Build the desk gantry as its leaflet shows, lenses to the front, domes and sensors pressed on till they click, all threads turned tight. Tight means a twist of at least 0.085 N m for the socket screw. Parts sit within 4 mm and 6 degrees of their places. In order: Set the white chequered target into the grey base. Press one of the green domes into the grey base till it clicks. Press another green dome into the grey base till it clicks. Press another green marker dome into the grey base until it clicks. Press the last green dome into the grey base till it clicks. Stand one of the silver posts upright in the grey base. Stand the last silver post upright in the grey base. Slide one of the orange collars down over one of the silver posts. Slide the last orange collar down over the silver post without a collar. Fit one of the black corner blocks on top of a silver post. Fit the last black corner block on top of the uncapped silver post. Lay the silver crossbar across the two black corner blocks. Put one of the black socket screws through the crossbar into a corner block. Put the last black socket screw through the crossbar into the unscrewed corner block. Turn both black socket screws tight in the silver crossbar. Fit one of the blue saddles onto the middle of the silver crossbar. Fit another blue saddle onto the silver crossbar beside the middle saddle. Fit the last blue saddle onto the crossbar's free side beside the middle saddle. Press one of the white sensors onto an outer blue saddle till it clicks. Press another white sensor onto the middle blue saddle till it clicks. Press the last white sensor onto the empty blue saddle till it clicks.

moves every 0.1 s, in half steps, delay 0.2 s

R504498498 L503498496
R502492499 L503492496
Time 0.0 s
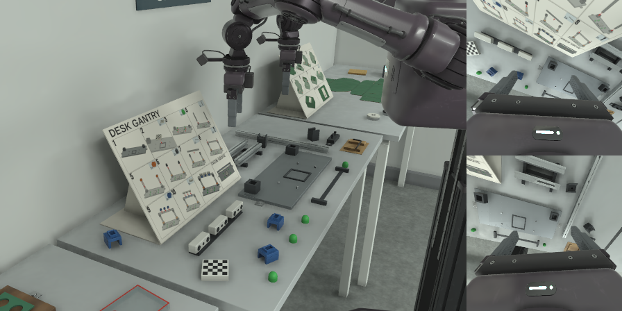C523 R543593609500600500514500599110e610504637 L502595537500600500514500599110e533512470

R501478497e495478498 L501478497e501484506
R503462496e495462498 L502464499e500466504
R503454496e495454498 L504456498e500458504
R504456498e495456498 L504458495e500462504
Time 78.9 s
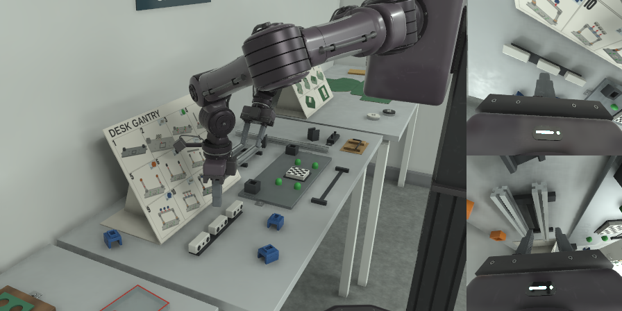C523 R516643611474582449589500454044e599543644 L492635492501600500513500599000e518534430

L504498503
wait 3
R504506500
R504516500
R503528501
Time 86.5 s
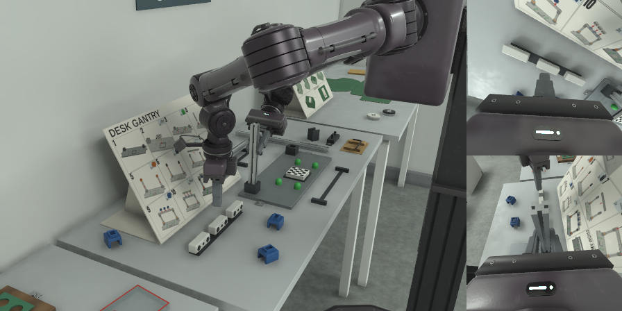C523 R515622544462557427411499546019e602564636 L492635492501600500513500599000e517534430

R503522501
R503516501500500500500
R503510501
R503506501
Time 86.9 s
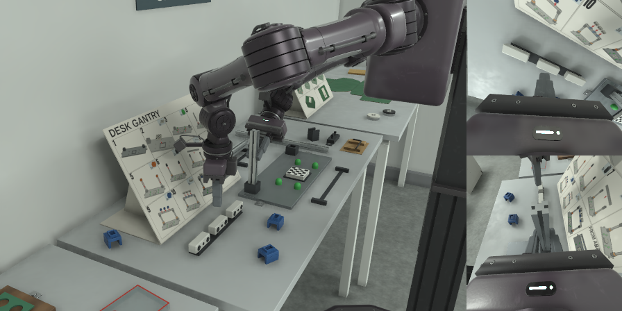C523 R515626544462557427411499546019e602565635 L492635492501600500513500599000e517534430

hold
hold
R503504501500500500525
hold
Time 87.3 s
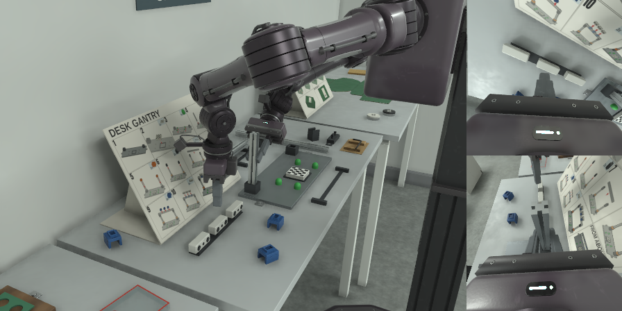C523 R515628544462557427411500546019e602566634 L492635492501600500513500599000e517534430

hold
hold
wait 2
R504498500
hold
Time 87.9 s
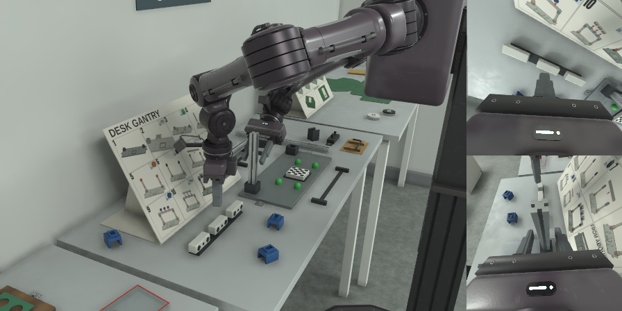C523 R515628544462557427411500546044e602566634 L492635492501600500513500599000e517534430

R505496504
R508490512
R513482525503496501500e504478516
R518478540507488501500
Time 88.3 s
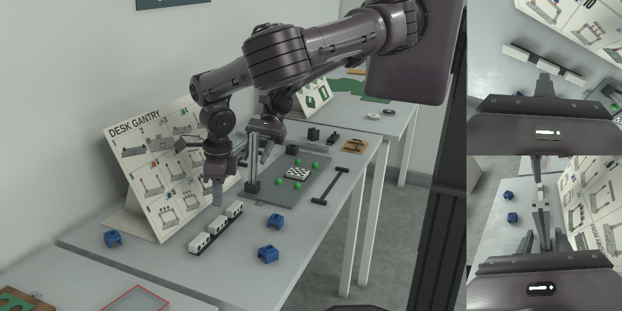C523 R516628545462557427411500546044e603566635 L492635492501600500513500599000e517534430

R520478553513476500500
R518484558521462501500
R513494561526450502500
R509506561532438501500
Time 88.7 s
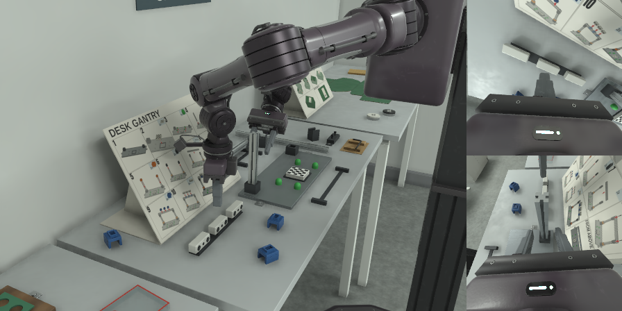C523 R519624554471563427406496534044e603559639 L492635492501600500513500599000e517534430

R503514559537432501500
R500516556538432501500
R499516559538432503500e398428437
R497514560536430509500
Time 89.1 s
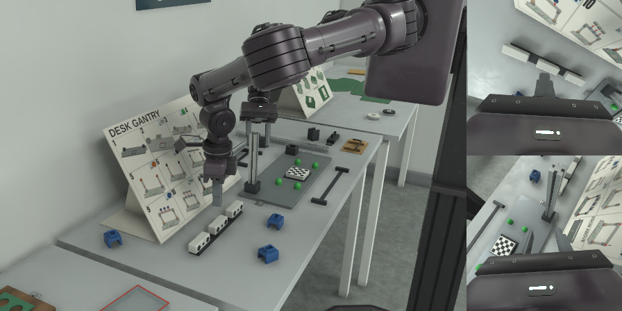C523 R520626569506581442402493480044e582543634 L492635492501600500513500599000e517534430

R493514560533430517500
R490514559529432521500
R488514560525432527500
R485516559521432532500
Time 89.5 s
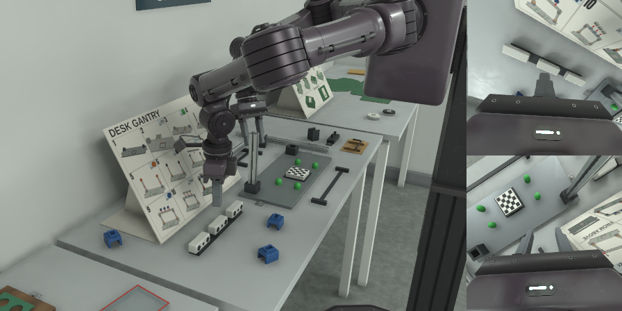C523 R518629580519593468423494437044e571533624 L492635492501600500513500599000e517534430

R486516556517432534500
R484514556517432534500
R482512552515432533500
R483510549508432534500
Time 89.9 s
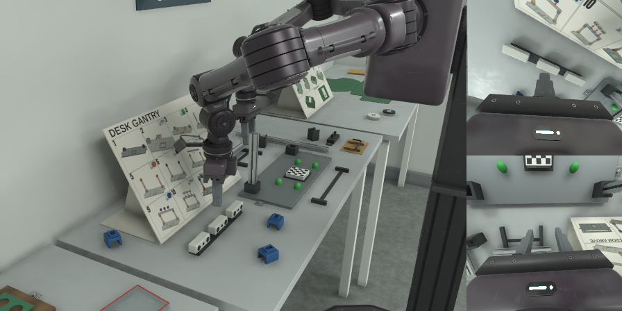C523 R514633594504600492473494404044e570525624 L492635492501600500513500599000e517534430

R483510547499432534500e543502545
R483510545490432534500e553518551
R483512542486432534500e553526547
R483508542483432533500e550538540
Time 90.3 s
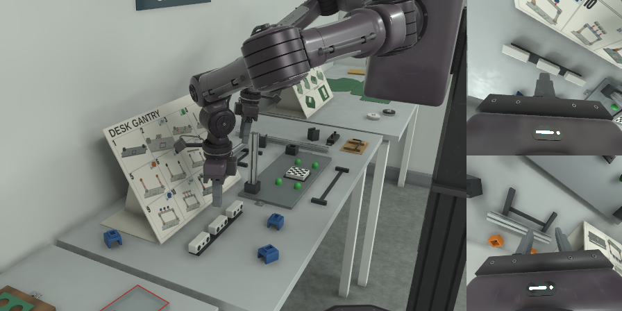C523 R509636605483598489526494404044e579524634 L492635492501600500513500599000e518534430

R487510540482432531500
R488514538480432531500e517538507
R490514532482440527500e500544496
R496516527487452522500
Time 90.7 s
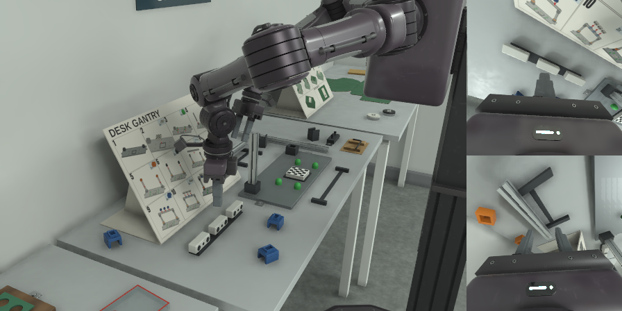C523 R505639614472589464572494431044e588531640 L492635492500600500513500599000e518534430

R497516517490466516500
R500514509494480510500
R502508504498492505500
hold
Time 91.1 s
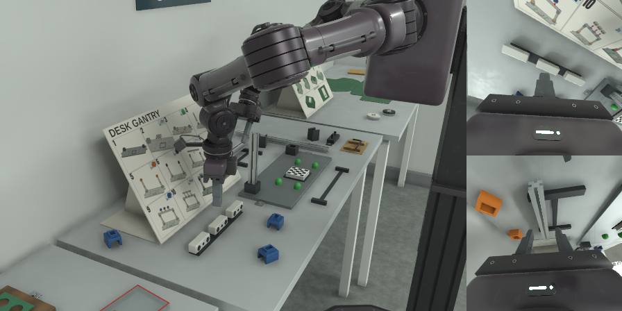C523 R504642618473582450588499452044e586537638 L492635492501600500513500599000e518534430

R502498499
R502498499500500500500
hold
hold
hold
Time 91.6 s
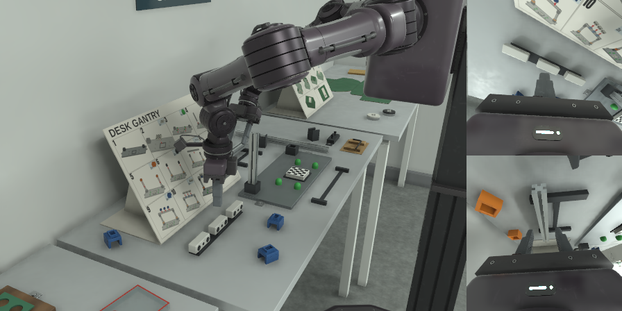C523 R504643618473582449589501454044e585538637 L492635492501600500513500599000e518534430

R503506501
R503516501
R502528499
R502532499
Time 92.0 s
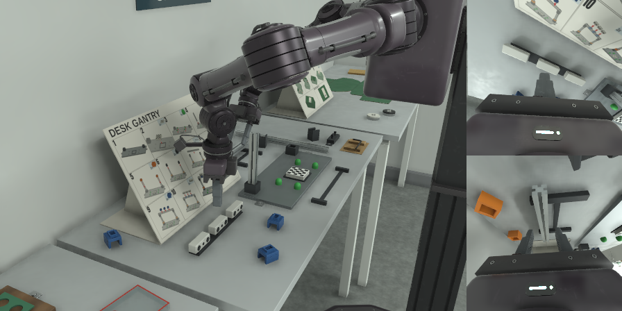C523 R504644618473582449589500454044e585539637 L492635492501600500513500599000e518534430

R504528498
R504520500
hold
R502502499
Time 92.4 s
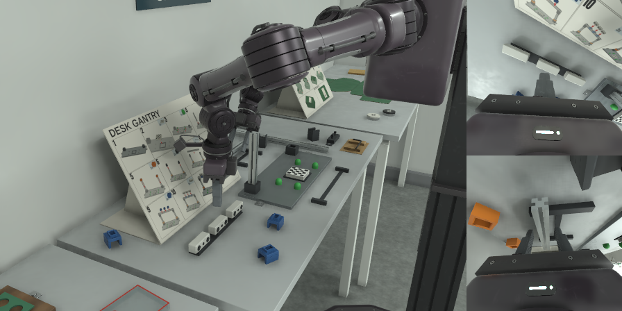C523 R504651618473582449589500454044e583544634 L492635492501600500513500599000e518534430

R502498499
hold
R503498501502500499460
R503498501502500499460
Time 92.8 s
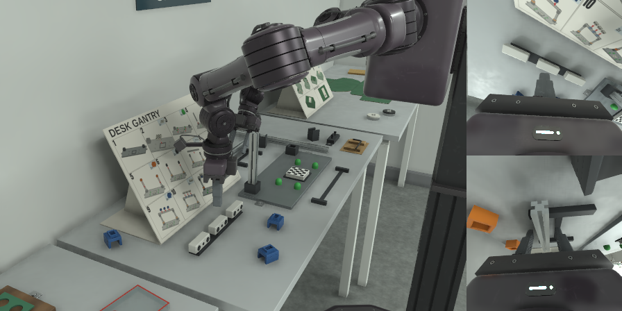C523 R504652618473582449589500454044e583545634 L492635492501600500513500599000e518534430

R502498499500500500460
hold
R504498500500500500468
hold
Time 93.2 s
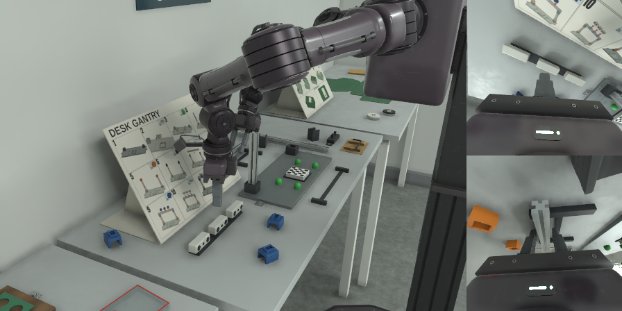C523 R504652618474582449589500454025e583544633 L492635492501600500513500599000e518534430

R503496501
R504488500500502500500
R506480499501506497500
R510470502503516492500
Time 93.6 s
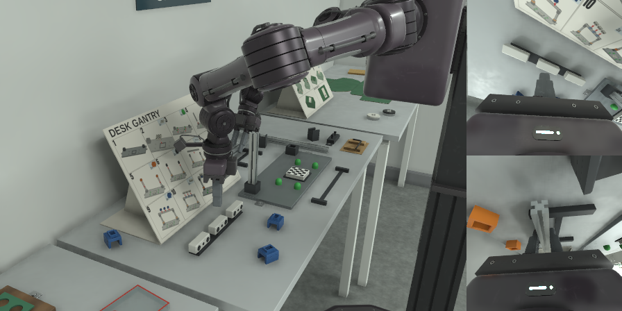C523 R504651618474582449589500454019e583544634 L492635492501600500513500599000e518534430

R516460505506528486500
R526458507510542479500
R534460505513554473500
R539466505514560470500
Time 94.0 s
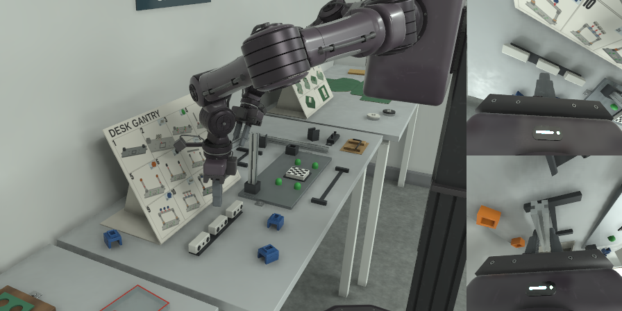C523 R506645619473586457580495440019e587538638 L492635492501600500513500599000e518534430

R539472507515562468500
R542476508514564466500
R542474508515564468500
R543474505515564468500
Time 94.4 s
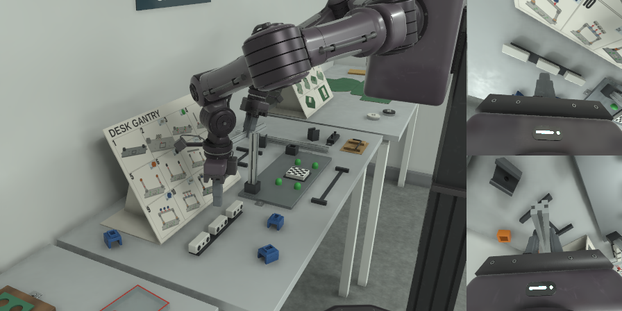C523 R516637621481596481536489407019e593530643 L492635492501600500513500599000e518534430

R545474504512564467500
R544474502503564467500
R545474500495564469500e481494489
R545474495487564471500
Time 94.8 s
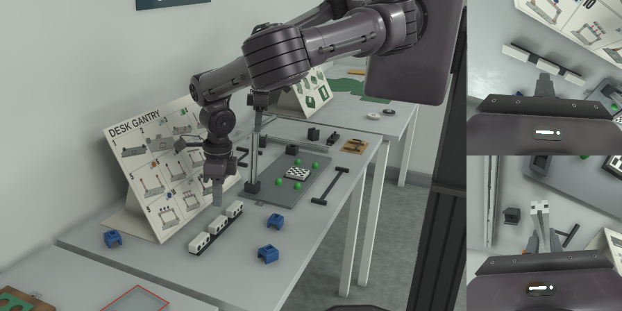C523 R525631622500600494485494401019e589528641 L492635492501600500513500599000e517534430

R542472494480566474500
R541472492474566475500e515498508
R541470492472564476500e522494511
R538470492471564479500e534498518
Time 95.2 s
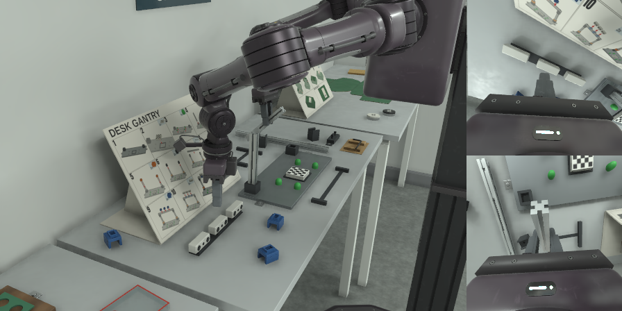C523 R534626620514596476438490422019e592527642 L492635492501600500513500599000e518534430

R537470490471564479500e544506520
R536470491469564480500e556516521
R536474491469564482500e572522522
R537476492468566485500e587524525
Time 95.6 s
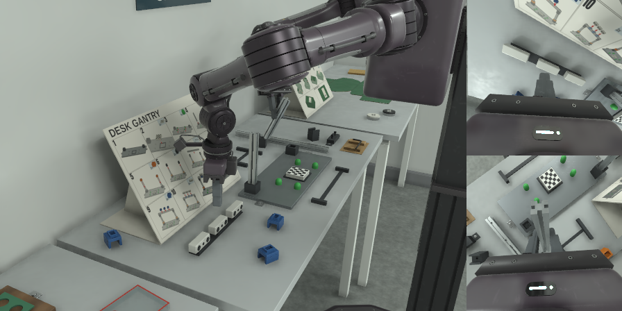C523 R542619618511586449407490464019e603528647 L492635492501600500513500599000e518534430

R535480493467566488500
R533486494468564494500
R529492496468560499500
R524498499474550502500
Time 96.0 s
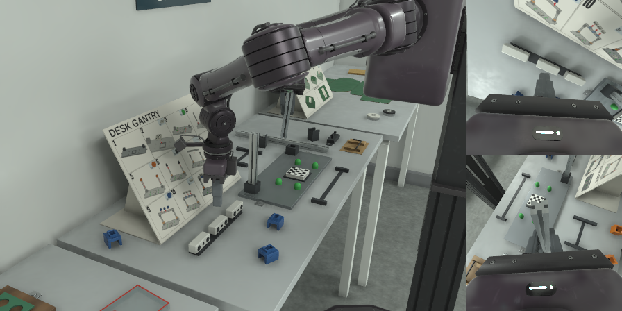C523 R549615617487570430401496515019e627534651 L492635492501600500513500599000e518534430

R518504500479538504500
R511508499487524502500
R506510499494514501500
hold
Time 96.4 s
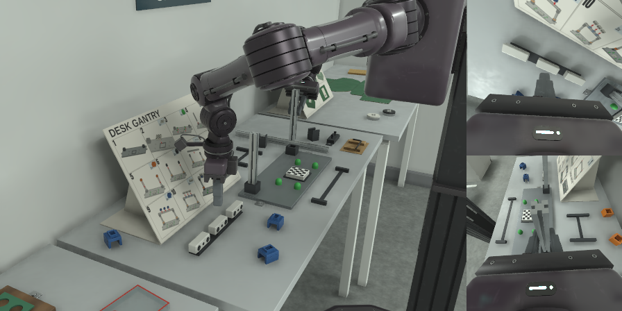C523 R553616617465558427410500544019e643535649 L492635492500600500513500599000e517534430

R502502499
hold
hold
hold
R501498497
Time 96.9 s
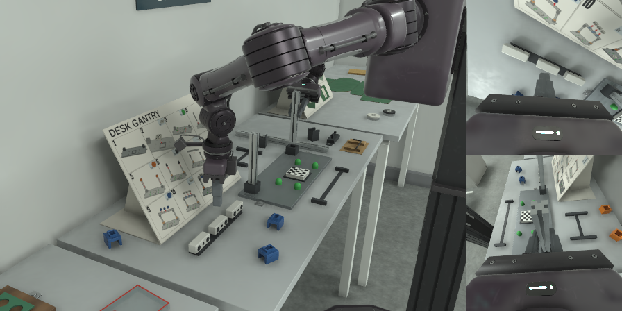C523 R553617617463557427411500546019e644535649 L492635492501600500513500599000e517534430

R500498496
R499498494
hold
hold
hold
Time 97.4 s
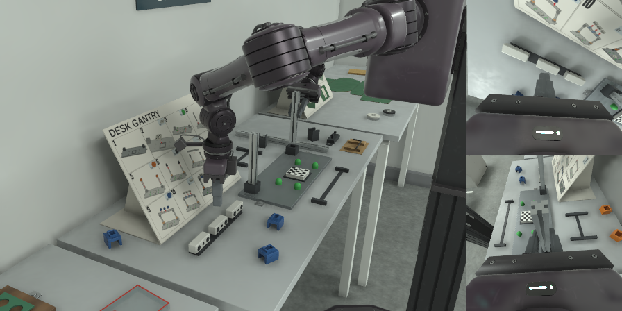C523 R553617617463558427411500546019e644535649 L492635492501600500513500599000e517534430

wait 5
R502506499
R502512499
R501516497
R501518497501502502500
R502516499
